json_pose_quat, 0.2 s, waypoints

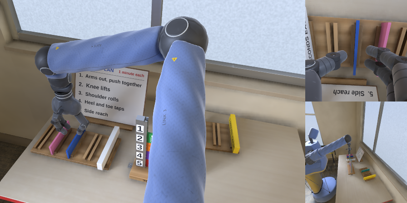R 659 216 116, 0 0 -100, 2 100 0, 37, tips 0 -30 176, 15 29 178, -15 29 178. Camera 19 -217 900, 75 13 -65, 20 -98 5
{"arm": {"position": [0.659, 0.216, 0.116], "rotation": [0.001, 0.012, 1.000, -0.002], "gripper": 0.037, "thumb": [0.000, -0.030, 0.176], "index": [0.015, 0.029, 0.178], "middle": [-0.015, 0.029, 0.178]}}

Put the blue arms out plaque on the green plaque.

{"arm": {"position": [0.671, 0.216, 0.094], "gripper": 0.027, "thumb": [0.000, -0.025, 0.176], "index": [0.015, 0.024, 0.178], "middle": [-0.015, 0.024, 0.178]}}
